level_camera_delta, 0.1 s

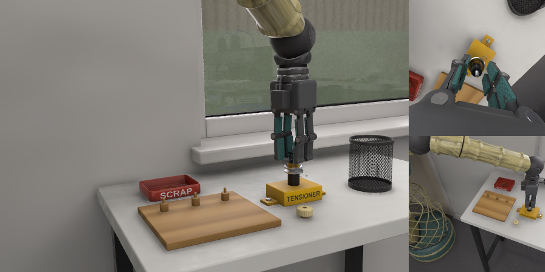R 178 188 824, 1 100 0, 63 -1 -78, 37. Base. Camera 1222, -1 18 98, 100 4 0

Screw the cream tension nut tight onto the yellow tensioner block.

R500474499500500500504 B500500500
